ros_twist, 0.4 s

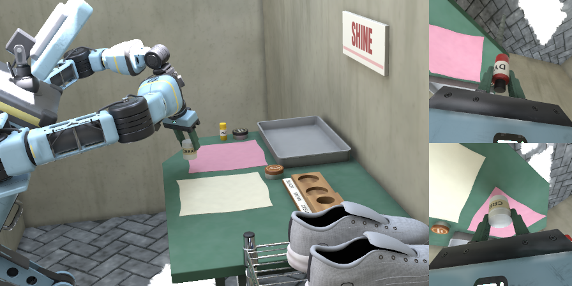R 588 68 91, 27 23 -94, -65 76 0, 43. L 611 361 124, 34 -3 -94, 8 100 0, 30. Base. Camera 374 -1661 694, 16 93 -33, 98 -19 -8

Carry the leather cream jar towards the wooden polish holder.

right_twist: {linear: {x: 0.000, y: 0.000, z: 0.000}, angular: {x: 0.00, y: 0.00, z: 0.00}}
right_gripper: {position: 0.037}
left_twist: {linear: {x: 0.000, y: 0.000, z: 0.000}, angular: {x: 0.00, y: 0.00, z: 0.00}}
left_gripper: {position: 0.024}
cmd_vel: {linear: {x: 0.011, y: -0.011}, angular: {z: -0.004}}
